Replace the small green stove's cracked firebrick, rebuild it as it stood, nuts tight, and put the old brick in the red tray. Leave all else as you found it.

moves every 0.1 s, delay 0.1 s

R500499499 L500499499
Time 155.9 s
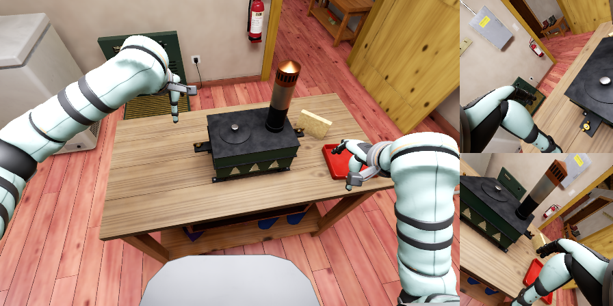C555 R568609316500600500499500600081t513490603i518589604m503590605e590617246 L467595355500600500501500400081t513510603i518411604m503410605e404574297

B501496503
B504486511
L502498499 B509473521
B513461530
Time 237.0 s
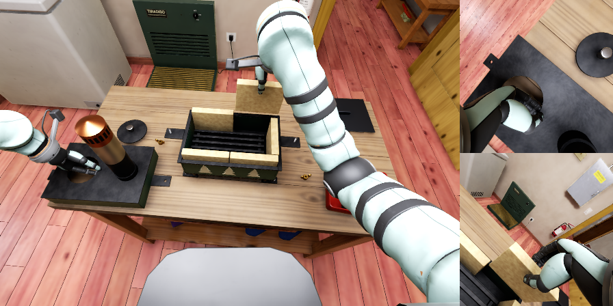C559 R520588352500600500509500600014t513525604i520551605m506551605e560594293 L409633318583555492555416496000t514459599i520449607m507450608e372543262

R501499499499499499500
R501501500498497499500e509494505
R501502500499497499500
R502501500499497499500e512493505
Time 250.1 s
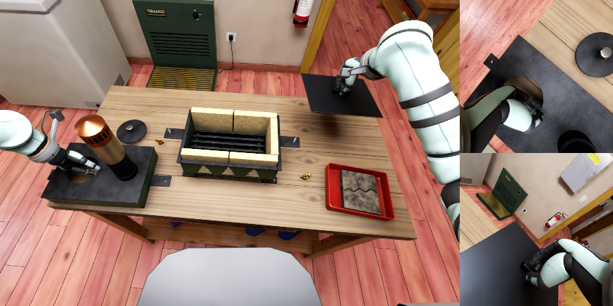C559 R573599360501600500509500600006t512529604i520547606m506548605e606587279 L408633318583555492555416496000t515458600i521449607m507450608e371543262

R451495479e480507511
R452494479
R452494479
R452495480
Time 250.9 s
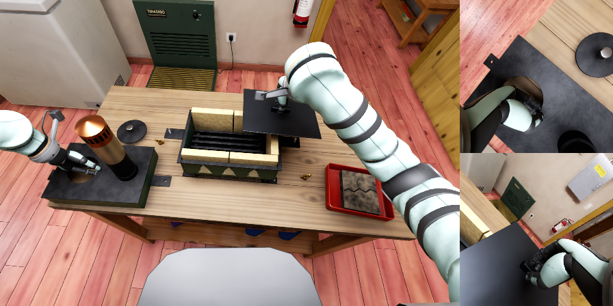C559 R527599342500600500509500600006t513529604i520548606m506548605e580593290 L409633318583555492555416496000t515459600i521449607m507450608e372543262

R458499481
R464503484
R479508490
R493512495
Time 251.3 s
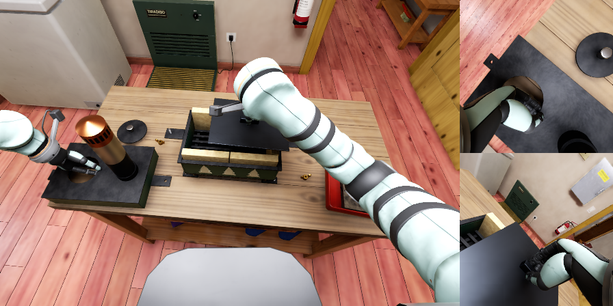C559 R509601335500600500509500600006t513529604i520548606m506548605e568596291 L409633318583555492555416496000t515459600i521449607m507450608e372543262

R500507497
hold
hold
hold
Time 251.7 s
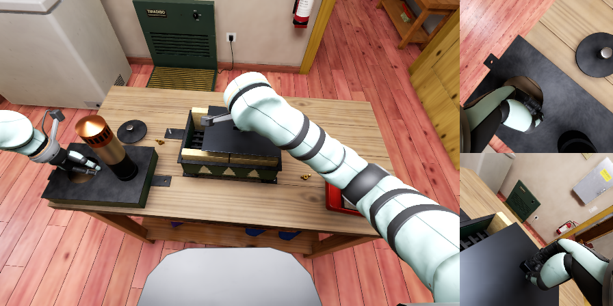C559 R508604335500600499509500600006t513529604i520548606m506548605e568596290 L409633318583555492555416496000t514459600i521449607m507450608e372543262

hold
R501499499505502496500
R500503499508503492500
R500505498506502494500
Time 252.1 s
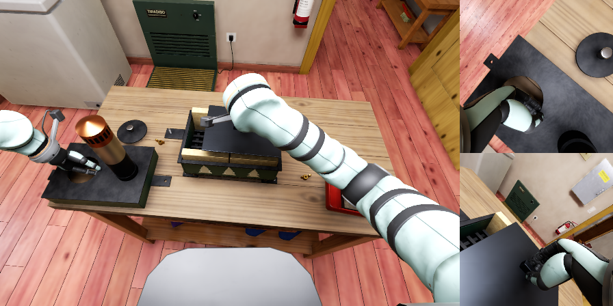C559 R509605335503600502510497599006t513529604i520548606m506548605e568597290 L409633318583555492555416496000t514459600i521449607m507450608e372543262

R501505498
R501502498
hold
hold
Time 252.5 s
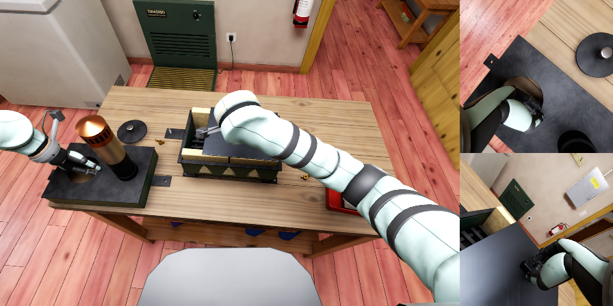C559 R509608335508599508511491599006t513529604i520548606m506548605e568597289 L409633318583555492555416496000t514459600i521449607m507450608e372543262

hold
hold
R501494498
Rt503519492i498489495m498490495
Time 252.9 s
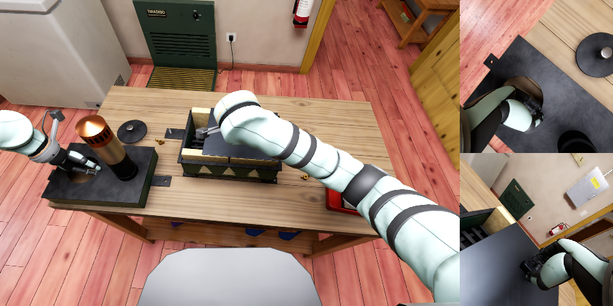C559 R508608335508599507511492599006t513529604i520548606m506548605e568597289 L409633318583555492555416496000t514459600i521449607m507450608e372543262

hold
hold
R501500499t502518493i498490496m500492496
Rt501508498i499496499m500496499
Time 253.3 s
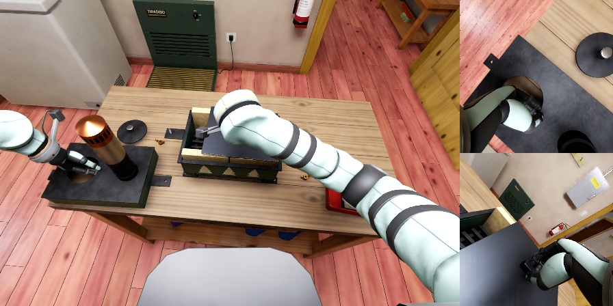C559 R508608335508599507511492599006t513529604i520548606m504548605e568597289 L409633318583555492555416496000t514459600i521449607m507450608e372543262

R502497498t500499500i499500500m500501500
Ri500501500
Rt500499500i500502500m500502500
Rt500498500i500502500m500502500
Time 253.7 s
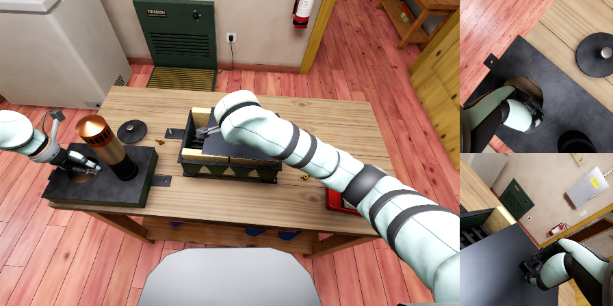C558 R509608335508599508511492599010t513527604i521549606m505550605e568597289 L409633318583555492555416496000t515459600i521449607m507450608e372543262

Rt500496500i500504500m500504500
Rt500492500i500509500m500508500
Rt500494500i500508499
hold
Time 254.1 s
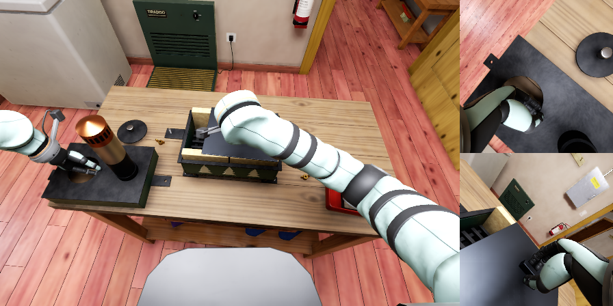C558 R509608335508599507511492599021t513522604i521556606m505556606e568597290 L409633318583555492555416496000t514459600i521449607m507450608e372543263

Ri500502500m501502500
hold
Rt500499500m501501499
R501489498t500493501i499506500m500507500
R500476498t500488501i499512500m500512500
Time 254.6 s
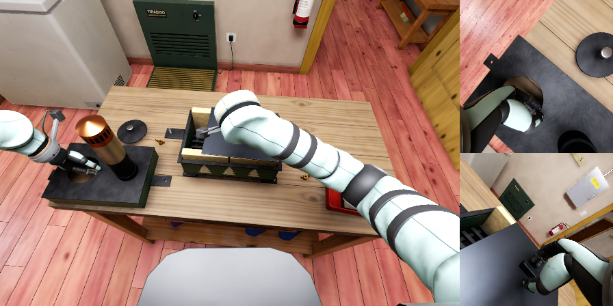C558 R509608335508599507511492599027t513519604i520559606m506559605e568597290 L409633318583555492555416496000t514459600i521449607m507450608e372543263

R490473494500499504500t500484500i500516499m500516500e481500502
R476478488501499509500t500482500i500517500m500517500e485493507
R465486483502498513500i500513500m500513500e492484514
R458493480502498516500i500507500e497478519
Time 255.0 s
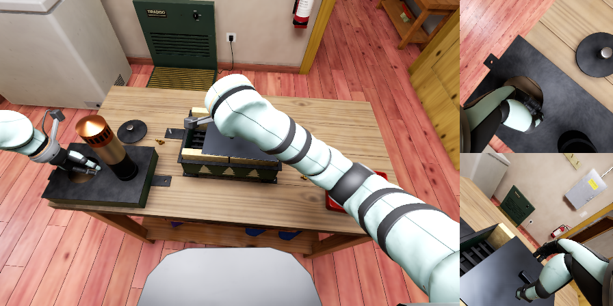C558 R501598332499600508511492599065t513501605i520578606m506578606e561597290 L409633318583555492555416496000t515459600i521449607m507450608e372543263

R455496479501498517500e494479516
R454497479501498518500e490483512
R454499479501497519500e486491505
R454502479501497519500e483501499
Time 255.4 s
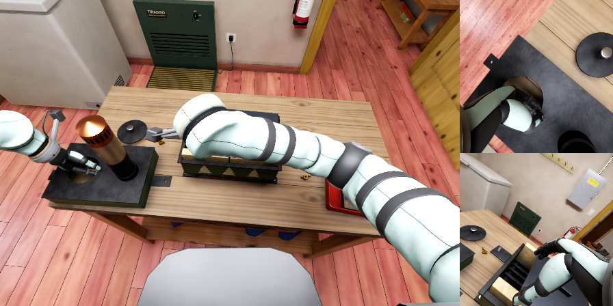C558 R479598324474596510510492599074t513496605i520583606m506582605e558588297 L409633318583555492555416496000t514459600i521449607m507450608e372543263

R457509483501497519500e487504496
R461518487502497519500e493506495
R465527492502497519500e498508493
R469534496502498519500e500510492
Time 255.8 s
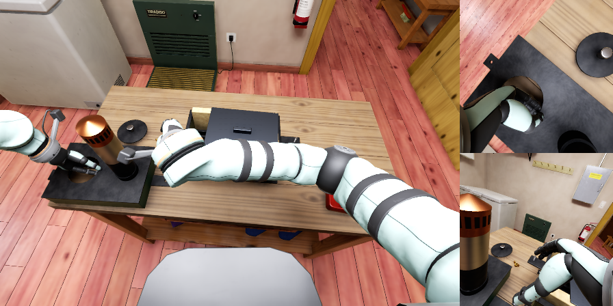C558 R458605317445583510508493599074t513496605i520583606m506583605e552591295 L409633318583555492555416496000t515459600i521449607m507450608e372543263

R471536497502498519500e498515487
R471537497502497518500
R473534498502497515500
R474530498501498512500
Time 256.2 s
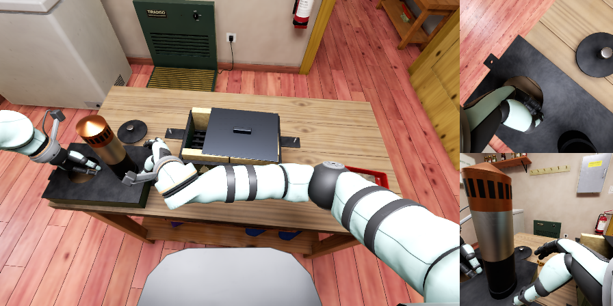C558 R444621317426566510506492599074t513496605i520583606m506583605e549597289 L409633318583555492555416496000t515459600i521449607m507450608e372543263

R475524499500499507500e479503492
R477518500501499503500e475492501
R481512500e476486505
R485507500e479488502
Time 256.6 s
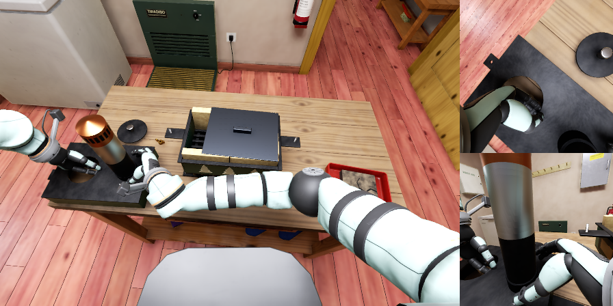C558 R434629317422561509506492600074t513496605i520583606m506583605e542597287 L409633318583555492555416496000t514459600i521449607m507450608e372543263

R491503500
R498500499
hold
hold
hold
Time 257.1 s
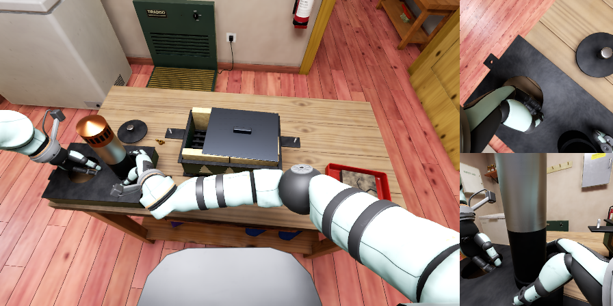C558 R430631317422561509506492600074t513496605i520583606m506583605e536594287 L409633318583555492555416496000t514459600i521449607m507450608e372543263

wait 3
R502498499
hold
hold
Rm500499500 Lt500495498
Rt500503500i500496500m500495500 Lt502485492i497515495m498514493
Lt503477484i496520492m497520489
Rt500503500i500496500m500495500 Lt504477483i496521491
Rt500503500i500496500m500495500
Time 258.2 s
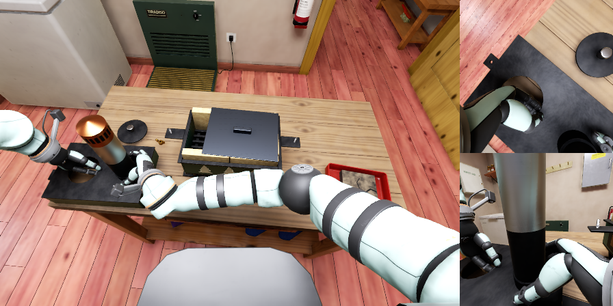C558 R430631317422561509506492600068t513499605i520579606m506579605e536594287 L409633318583555492555416496000t514458600i522449607m507450608e372543263

Rm500495500
Rt500503500i500496500m500495500
Ri500496500m500495500
Rt499502500m500495500
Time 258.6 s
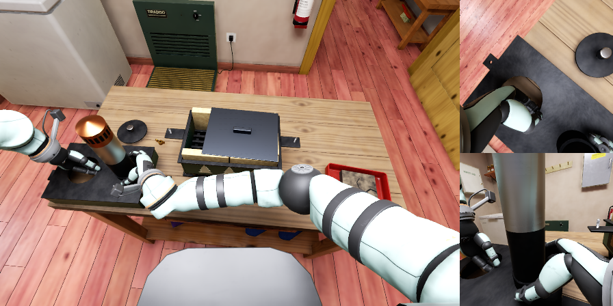C558 R430631317422561509506492600059t513502605i520574606m506572605e536594287 L409633318583555492555416496000t513457599i515449606m506450608e372543263

Rt499502500i500496500m500495500
Rt500498500i500496500m500500499
Rt500499500i500501500m500499500
Rt500515500i499494500m500492499
Rt501531497i499486499m499485497
Rt502539492i499481497m499481494 Lt504478485
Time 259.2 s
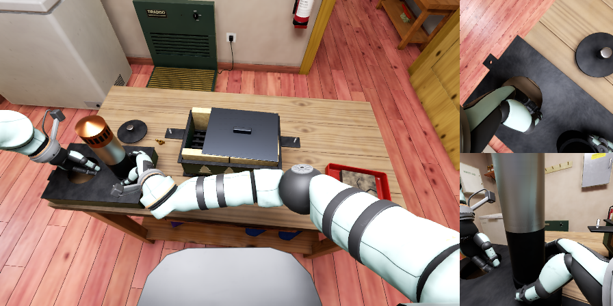C558 R430631317422561509506492600054t513504605i520571606m506569605e536594287 L409633318583555492555416496000t513457599i515449606m506450608e372543263

hold
Ri498481496m500480494
Ri498481497
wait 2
R501497499 L502495499500499502500
R501494499 L503493499501498504500
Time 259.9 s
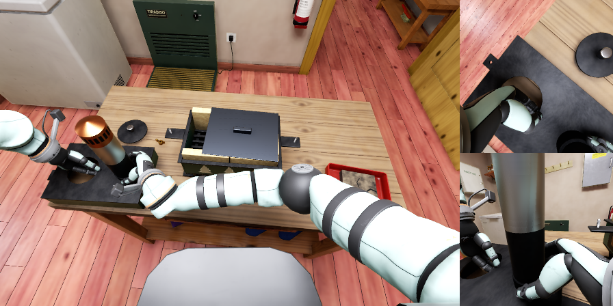C558 R430631317422561509505492600051t513505605i520570605m505568605e536594287 L409633318583555492555417496000t513457599i515449606m506450608e372543263

R501492499 L503490499502498504500t503479485i501522491m498521488
R502489498t504538491i499482497m500482495 L502487499
R502486497 L502485499
R502486497 L502484498i495519493m498522487
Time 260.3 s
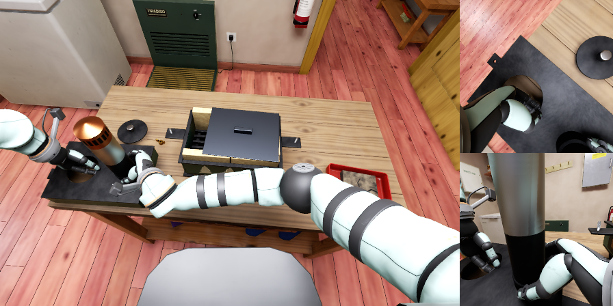C559 R431629317422562509506492600051t510505605i520569605m505568605e538594287 L410631318581559495558419497000t513455598i523449607m506449609e372540261

R501488498 L502486498
R501491498t508538492i498483497m499481495 L501489499
L501492499
R501496499 Lt504482487i494521492m498524486
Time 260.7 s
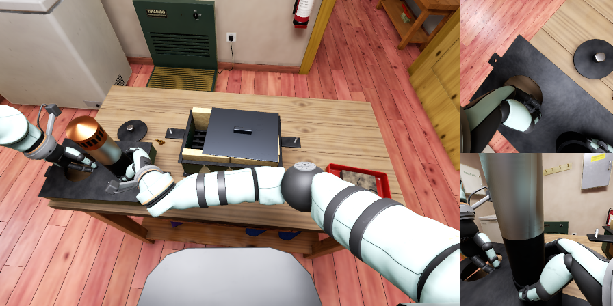C559 R431626317422562510506492599051t509505605i520569605m506568605e538593288 L410628318581559495559419497000t513454598i523448607m506448609e372539260

hold
hold
R502496498t509539492
Li494522491
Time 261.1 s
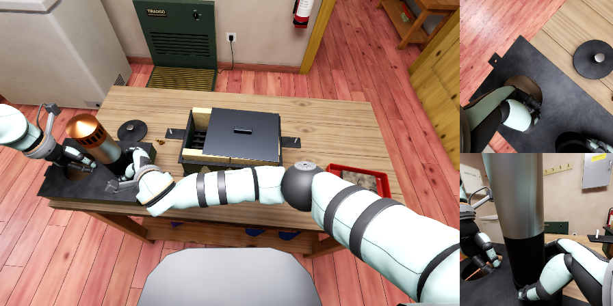C559 R431626317422562509506492600051t510505605i519569605m505568605e538593288 L410628318581559495558419496000t512454597i522447607m504448609e372539260

hold
hold
R502487500496502501500e497488509 L502484501497501501500
R502475501493502501500e497478517 L502472502494502501500
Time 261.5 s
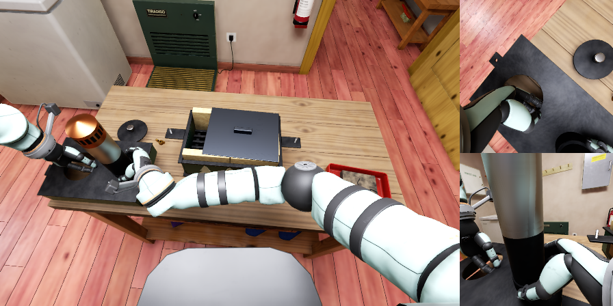C559 R431625317422562509506493600051t511504605i519568605m505568605e538593288 L410628318581559494559419497000t513454598i527448607m505448609e372539260

R502463501495501501500e497468522 L502461502t504485491i489523490m499525485
R502455499498501501500e497468521 L502454500499501501500
R501451498e497480512 L503449498
R502451498e498490505 L504448498
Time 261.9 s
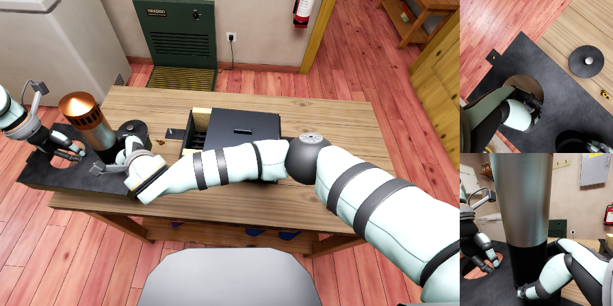C559 R431607317422562507508499600048t512506605i519566605m505567605e538581297 L410609319580559490560420501000t513453597i526449607m506447609e372531257

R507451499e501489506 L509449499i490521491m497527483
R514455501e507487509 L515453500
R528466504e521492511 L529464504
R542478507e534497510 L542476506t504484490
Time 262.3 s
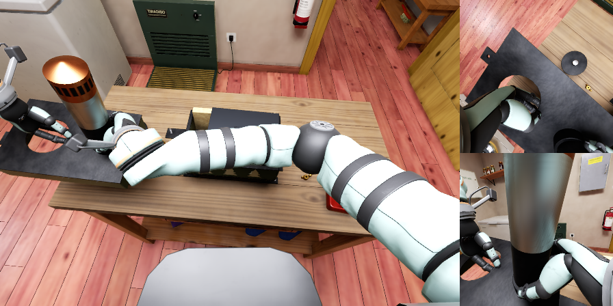C558 R435591318422562507508498600048t512506605i519566605m505567605e540577300 L414593320580559490560420501000t513454598i528450606m507447609e373527255

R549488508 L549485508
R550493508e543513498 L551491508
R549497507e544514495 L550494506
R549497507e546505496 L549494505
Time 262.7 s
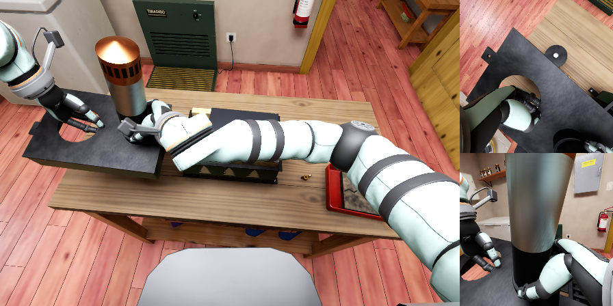C559 R455588322421561507508498600048t512506605i519566605m505567605e557580301 L434590324580559489560420501000t513454598i527449606m507447609e375527264

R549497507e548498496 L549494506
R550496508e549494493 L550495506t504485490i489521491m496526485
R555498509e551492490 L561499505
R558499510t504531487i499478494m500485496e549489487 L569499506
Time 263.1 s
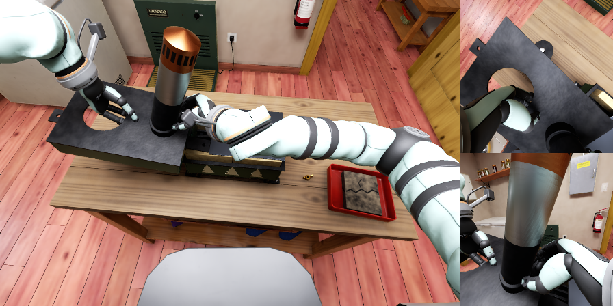C558 R477587326422562507508498600012t516529602i518556604m505552601e582580300 L454589328580559490560420501000t510455598i523447606m507448608e385527277

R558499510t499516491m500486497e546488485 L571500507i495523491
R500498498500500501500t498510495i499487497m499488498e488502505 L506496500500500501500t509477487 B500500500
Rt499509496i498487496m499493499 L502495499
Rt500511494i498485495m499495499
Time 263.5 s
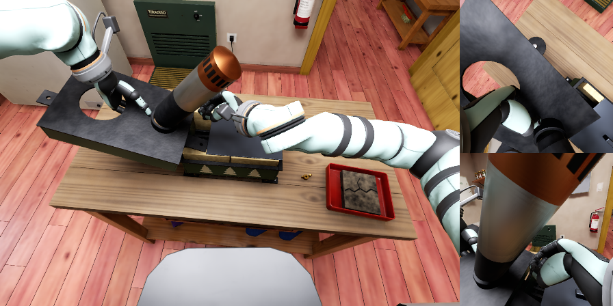C558 R483587328421561507508498600000t516543597i518548603m504536598e588578297 L457587330581558490558419501000t508460600i518453605m506452607e385527281

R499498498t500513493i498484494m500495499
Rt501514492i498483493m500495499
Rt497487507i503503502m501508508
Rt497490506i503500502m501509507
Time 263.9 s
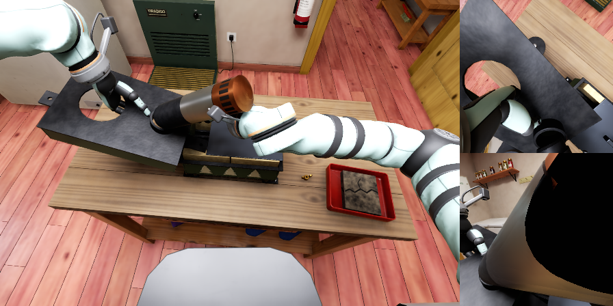C559 R483587327421561507508498600000t516543598i520547604m504532598e589579296 L457587329581557489558418501000t508460600i518453605m506452607e385527280

Ri499498502 L504496499
R501498499500500499500t498497502i499495500
Rt498500501i500495499 L503497499501499501500
R501499499499500498500 L502498499500499500500
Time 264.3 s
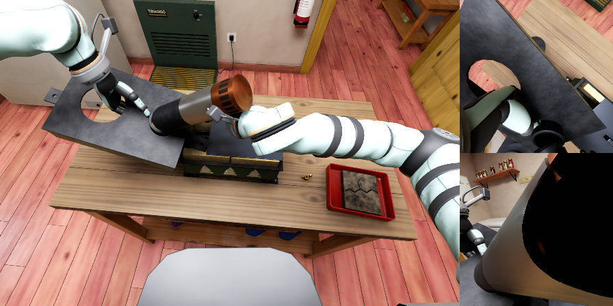C559 R482587327421561507508498600000t514535604i520545606m505541605e588579297 L457587329581557489558418501000t506460600i518455605m506452607e385528281

R500499499499500497500t499502499i499496499m500499500 L502498500500499500500
R499498499498500497500 L501499500500499499500
R499498500498500496500 L501499500500499499500
R499499500499500496500i499497499 L500500500500498499500
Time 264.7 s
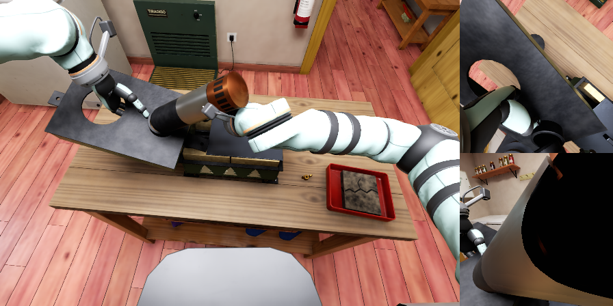C559 R481588328423564506508500600000t513535604i520542606m505541605e587577298 L456589330583554487554416502000t506460600i518455605m506451607e385529280

R499499499499500496500t499502499 L500500501500498498500
R499498499498500496500 L500500500499499498500
R499498500498500496500 L501500500499499499500
R499498500499500497500 L501500500500498499500
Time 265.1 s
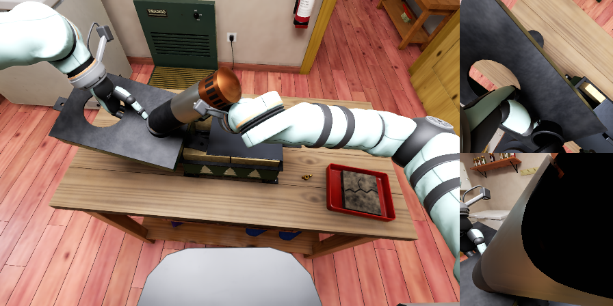C559 R480588328428569504508502600000t513535604i520542605m505540605e583574301 L454591330587548486549413505000t506460600i518455605m506451607e384532279

R500498499499500497500 L501499500500498499500
R501498498
R501498499499500499500t500503500 L503496499
L503496499501499502500
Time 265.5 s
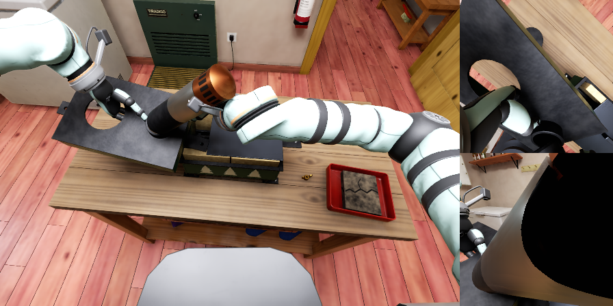C559 R479588328430571504508502600000t513534604i520542605m505540605e582573301 L454592330588545486547412506000t506460600i518455605m506451607e383533279

hold
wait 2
Rt500503499
hold
hold
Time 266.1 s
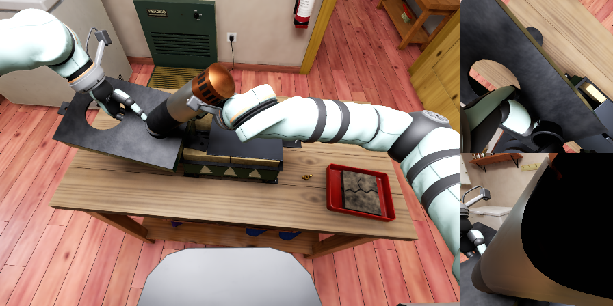C559 R479589329430571503507503600000t513535604i520542606m505541605e582573302 L454592330588545486546411505000t506460600i518455605m506452607e383533279

hold
hold
R503498497
R504498497
R503498498
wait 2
L504495499500498502500
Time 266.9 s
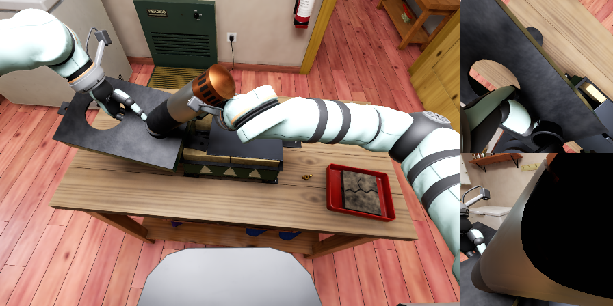C559 R479589328430571503507503600000t513535604i520542606m505541605e582573302 L454592330588545486546411505000t506460600i518455605m506452607e383533279

R502498499500501499500
R503497499 L504495499499498503500
R503497499500500499500 L504495499498497503500
R503497500 L504495500498497503500
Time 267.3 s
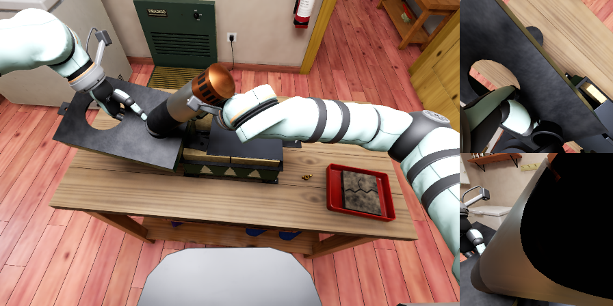C559 R480588329430572504508503600000t513535604i520542606m505541605e582573302 L454592330588545485546412507000t506460600i518455605m506451607e384533279

R503497500499500498500 L504495500498497504500
L504495500497497504500
R502497500500500498500 L504496500497497503500
R502497500 L503496500497497504500
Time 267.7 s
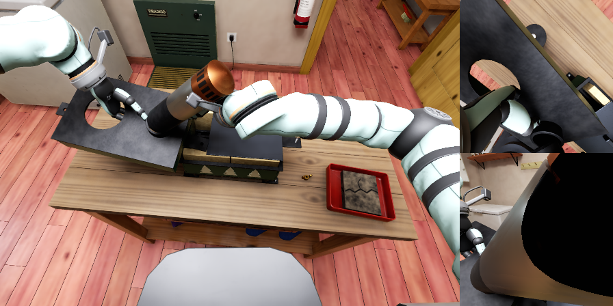C559 R480588329432573503508503600000t513535604i520542606m505541605e582572302 L454592331588546485547413513000t505460600i518455605m506451607e385533281

R503497500500500499500 L504495499497496504500
R503497500499500499500 L504495499498497504500
L504495499498497503500
R502497499500500499500
